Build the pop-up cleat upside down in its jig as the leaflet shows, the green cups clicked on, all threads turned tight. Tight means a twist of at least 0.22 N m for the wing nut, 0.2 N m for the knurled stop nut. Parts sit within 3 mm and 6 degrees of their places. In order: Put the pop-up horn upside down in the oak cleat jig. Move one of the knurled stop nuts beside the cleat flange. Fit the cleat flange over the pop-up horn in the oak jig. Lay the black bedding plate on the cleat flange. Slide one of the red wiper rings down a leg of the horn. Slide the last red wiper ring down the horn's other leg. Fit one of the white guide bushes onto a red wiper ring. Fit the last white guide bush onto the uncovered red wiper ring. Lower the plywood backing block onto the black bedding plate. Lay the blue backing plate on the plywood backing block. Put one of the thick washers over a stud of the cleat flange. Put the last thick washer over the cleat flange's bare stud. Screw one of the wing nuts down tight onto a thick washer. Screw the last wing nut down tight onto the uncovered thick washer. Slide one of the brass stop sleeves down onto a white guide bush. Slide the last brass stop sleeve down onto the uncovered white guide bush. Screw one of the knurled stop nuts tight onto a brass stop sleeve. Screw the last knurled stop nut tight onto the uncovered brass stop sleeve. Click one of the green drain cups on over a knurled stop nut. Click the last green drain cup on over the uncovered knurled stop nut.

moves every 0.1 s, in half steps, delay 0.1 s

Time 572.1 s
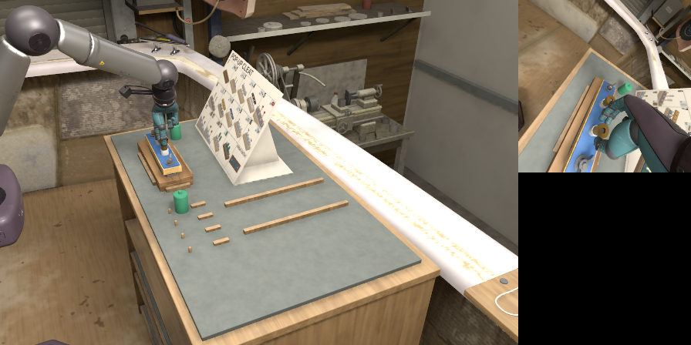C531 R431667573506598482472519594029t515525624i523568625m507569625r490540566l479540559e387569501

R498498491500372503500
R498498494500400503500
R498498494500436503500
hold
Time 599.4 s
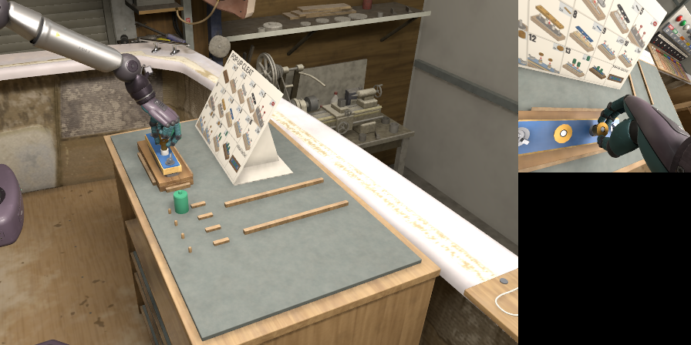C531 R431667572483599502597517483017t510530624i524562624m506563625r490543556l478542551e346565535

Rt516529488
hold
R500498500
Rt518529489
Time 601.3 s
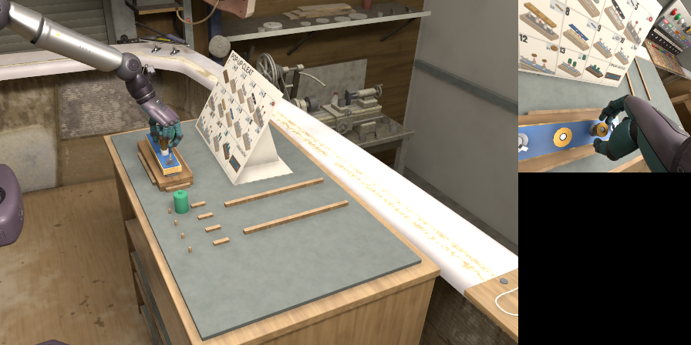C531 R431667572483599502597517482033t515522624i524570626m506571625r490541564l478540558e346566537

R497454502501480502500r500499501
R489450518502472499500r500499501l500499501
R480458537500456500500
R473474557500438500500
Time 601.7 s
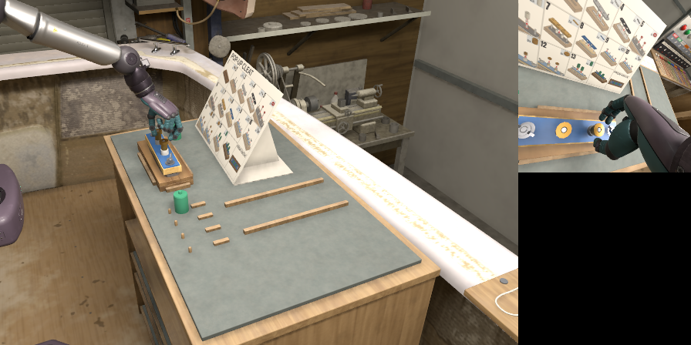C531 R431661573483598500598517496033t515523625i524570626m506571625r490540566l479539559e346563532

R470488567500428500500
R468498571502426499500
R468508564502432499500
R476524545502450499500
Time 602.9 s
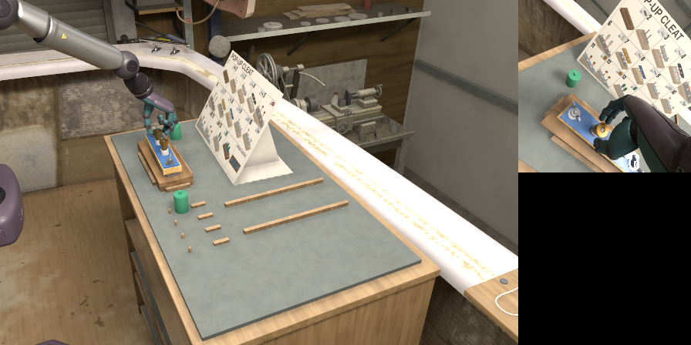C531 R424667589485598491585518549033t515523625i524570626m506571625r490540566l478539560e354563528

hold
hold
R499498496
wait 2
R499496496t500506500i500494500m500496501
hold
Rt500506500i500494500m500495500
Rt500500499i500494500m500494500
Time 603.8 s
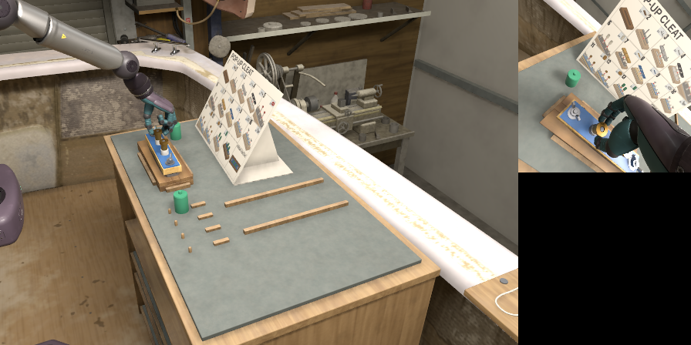C531 R424667588485598491585518549024t515527625i524565626m506568626r490540566l478539560e354562528

Ri500499500m500494500
R499498496500504500500m500494500
R498498497500512500500t501507499i499494499m500498499
R496500495500524500500t502517496i499489497m500494496r500500497l501501498
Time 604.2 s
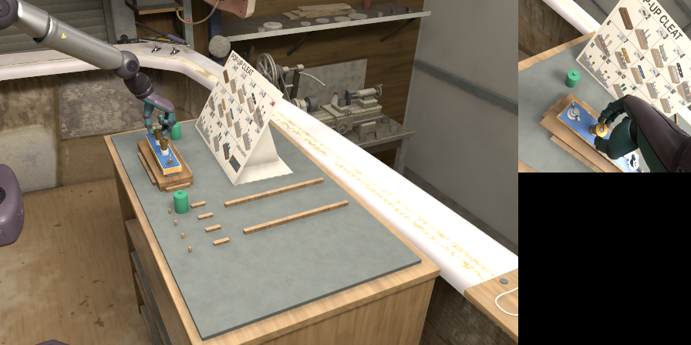C531 R424667588485598491586518548023t515526624i524564626m506563626r490540566l478539560e354562528

R498500497500536500500t502523494i498486496m499490495
R499500496500544500500t502520494i498487496m499490496r500500497l501500497
R499498496500544500500t503521493m499490495r500500497l501500498
R499498496500540500500t504523492i497487495m500488495r500500497l500500498
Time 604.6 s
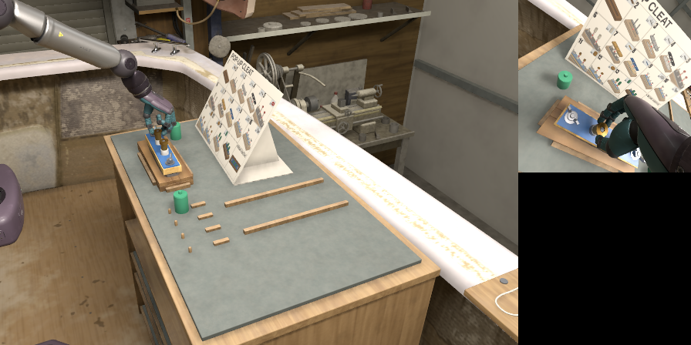C531 R424667589483598494593518531019t513529624i524562626m506563625r490540563l479539557e350563532

R499498496499528498500t506526490i497485494m500487494r500500497l500500498
Rt507526490r500500497l500500498
Rl500501498
R499498496500502500500r500501497l500501498
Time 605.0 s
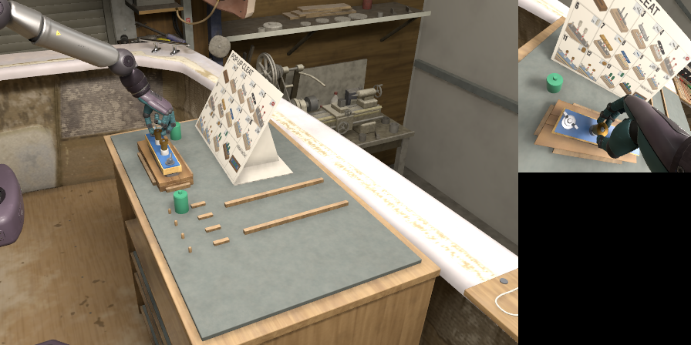C531 R424667589483599497597517517017t512530624i525561625m506563625r490540559l479540554e347565536

hold
Rt509526490l500501498
R499498496500502500500i496485494r499501499
R500498497500510500500
R500498497500520500500
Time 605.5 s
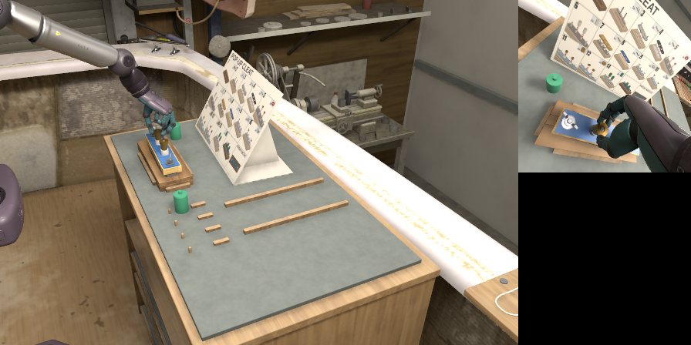C531 R424667588483599497597517517017t512530624i525561625m506563625r490541557l478541552e346565536

R500498497500532500500t510526490r500502499
R499498496500540500500
R501498494500540500500
R501498494500536500500
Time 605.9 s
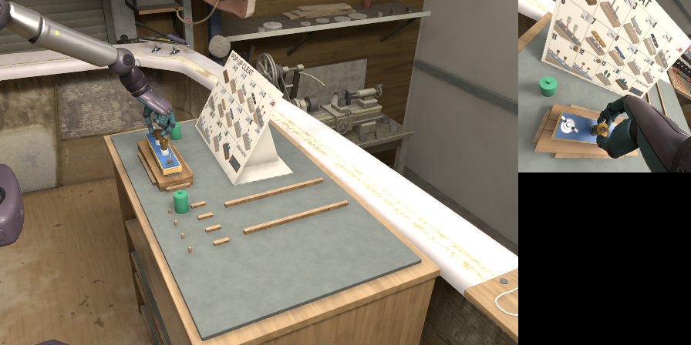C531 R424667589483599499598517504017t512530624i525561625m506563625r490543556l478541551e344567539

R500498493500526500500
Rt513527490m499486494
R500496493
hold
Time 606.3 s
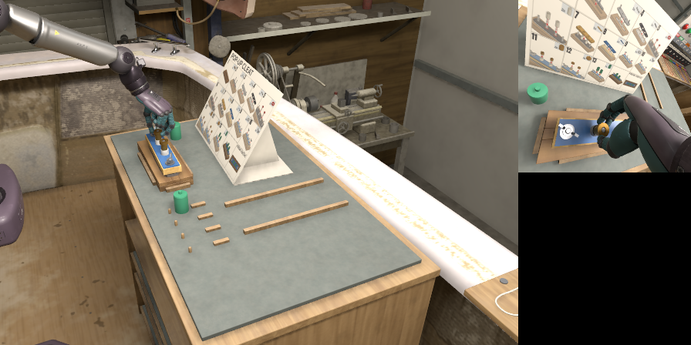C531 R424667589484599502598517490017t510530623i525560625m506564625r490543556l478541551e342569542

hold
Rt511520493i497489496m500489495
Rt504507499i499496499m500496499
Rt500499500i500501500m500501500
Rt500497500i500503500m500503500
Rt500495500i500505500m500505500
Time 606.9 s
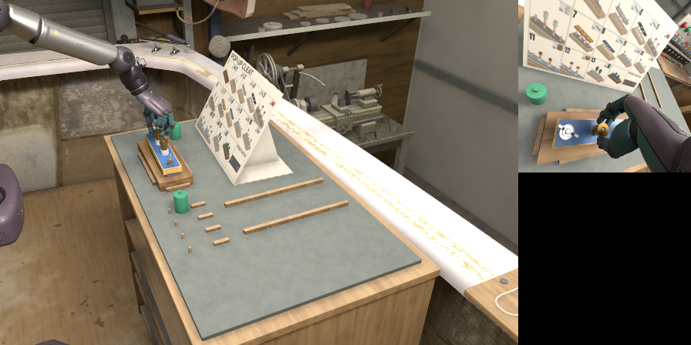C531 R424667589483599502598517488020t510528624i526562625m506565625r490543556l478541551e342569542

Rt503486500i500517499m500514500r500498504l500500503
Rt504488500i498517499m500511500l500499503
Ri498510500r500498507l501498506
Rt502498500r500500504
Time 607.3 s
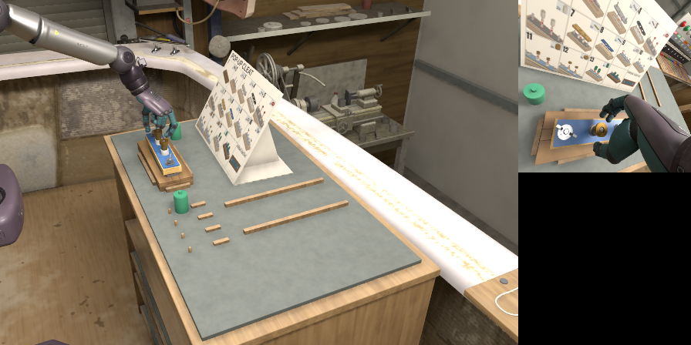C531 R424667588483599502598517488044t513517624i525577625m506576625r490541559l478541553e342569542

Rr500500504l500500503
Ri500499500l500500502
R499500496500494500500r500500502
R499498496500488500500
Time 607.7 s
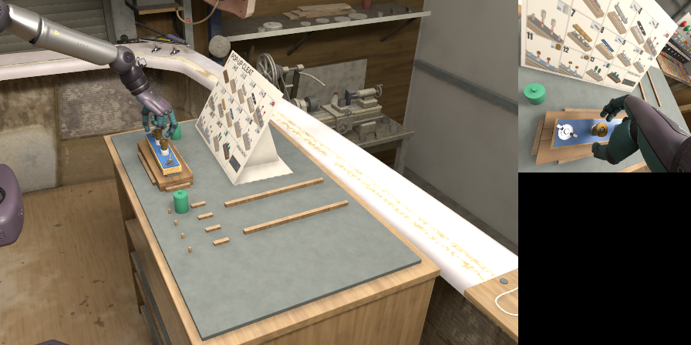C531 R424667588483599502598517488048t515515624i524579625m506578625r490541564l478539558e342569542

R499496496500476500500r500499501l501500501
R499492498500468500500r500499501
R500482510500470500500
R502474526500476497500
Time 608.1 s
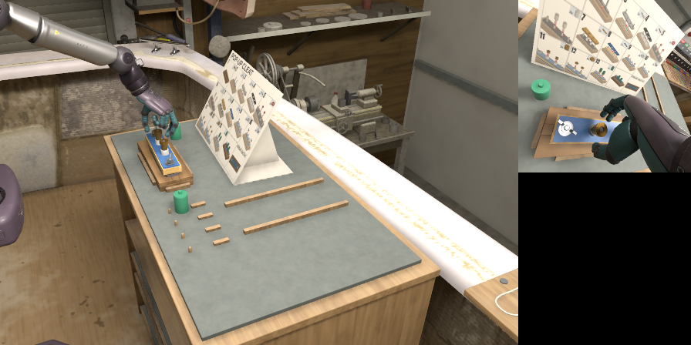C531 R424667588483599500599517500048t515515624i524578625m506578625r490540566l479539560e343568540

R509482566501476492500
R512498603502470486500
R516514633503464483500
R518520646504460482500
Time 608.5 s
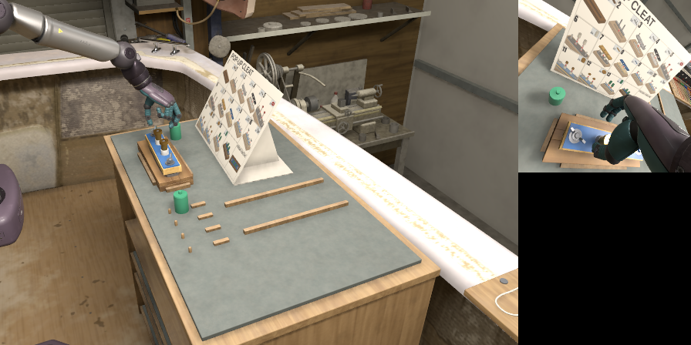C531 R426665599488599498598513514048t515515624i524578625m506578625r490540566l479539560e345569541

R518522646507460482500
R517524637508462484500
R511530606508470487500
R508536568506480491500
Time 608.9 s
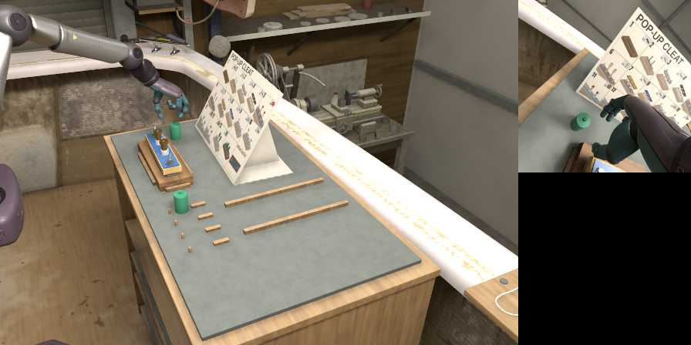C531 R430668622497600498594503535048t515515624i524578625m506578625r490540566l479539560e350578550

R502530533
hold
hold
hold
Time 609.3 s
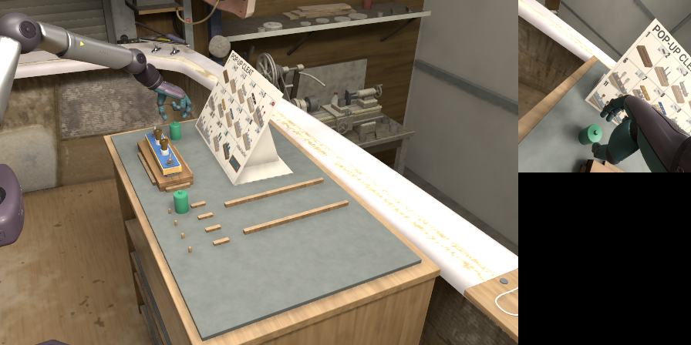C531 R431673628500600499591500541048t515515624i524578625m506578625r490540566l479539560e352584554

hold
R498514497
R495530494
R495544494
R496546495
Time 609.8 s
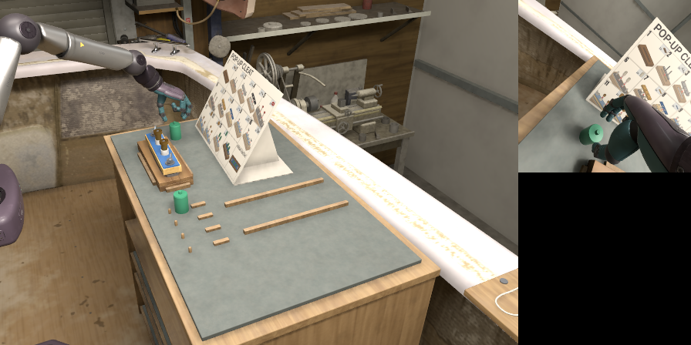C531 R430675628500600500591500541048t515515624i524578625m506578625r490540566l479539560e352585555

R498540497
R499530496
R499520496
hold
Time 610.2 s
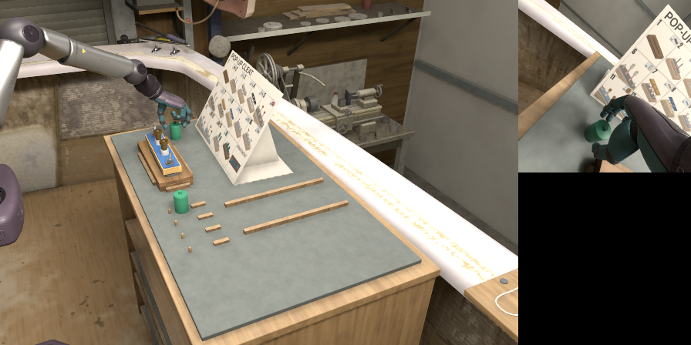C531 R430682628500600500591500541048t515515624i524578625m506578625r490540566l479539560e352588557

hold
hold
hold
Rt500505500i500495500m500495500
hold
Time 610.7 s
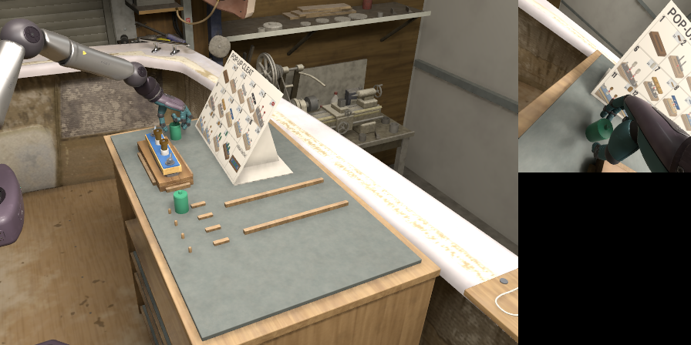C531 R430683628500600500591500541048t515515624i524578625m506578625r490540566l479539560e352588558

Ri500495500m500496500
Rt500504500i500496500m500496500
Ri500496500m500496500
Rt500503500i500496500m500496500
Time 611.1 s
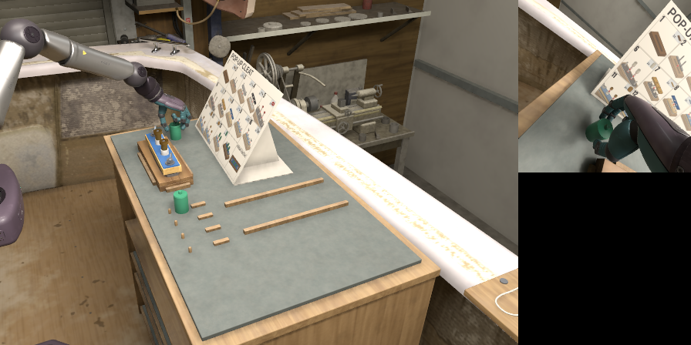C531 R430683628500600500591500541036t515521624i524572625m506571625r490540566l479539560e352588558

Rt500499500i500496500m500495500
Rt500503500i500499500m500499500
Rt501510498i499497499m500498498r500500498l500500498
Rt502518497i499495499m500495498r500500497
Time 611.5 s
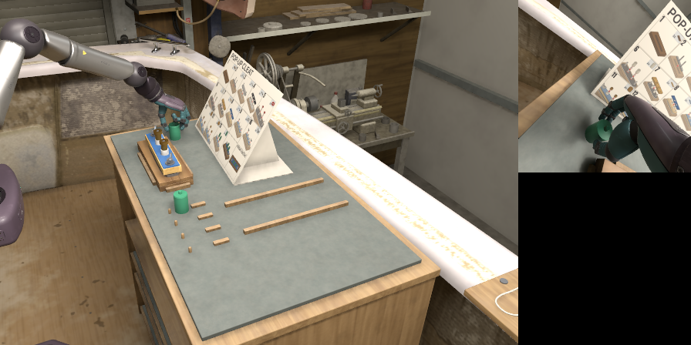C531 R430683628500600500591500541034t515520624i524569625m506569625r490540566l479539560e352588558

R499490498t501517496i499493498m500493497r500500497l500500497
R499478498i499491498m500492498r500500497
R499456498t501516497i499490498m500491498r500500497l501501498
R499432496r500500497l501501498
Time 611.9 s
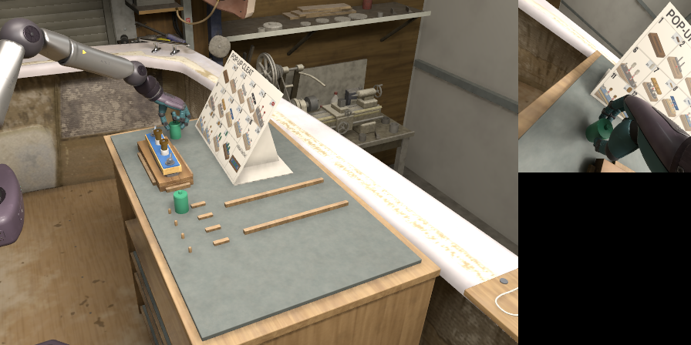C531 R430682628500600500591500541031t515523624i524570625m506569625r490540562l479539556e352588557

R498412484500504500500t501516496r500500497l500501498
R494402462500512500500
R490402436500524500500t501517496i499492498r500501497l500500498e453446463
R484410407500534500500
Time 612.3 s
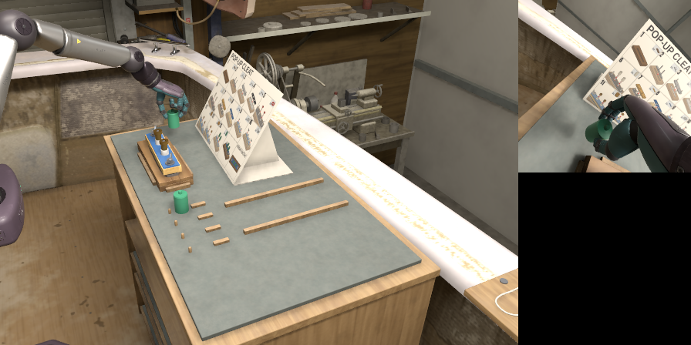C531 R430669625500600500592500538031t515523624i524569625m506569625r490540559l479541554e351582553

R483422386500542500500l500501498
R480430373500548500500
R481434367500550500500r499501499l500501499
R480438365498550501500
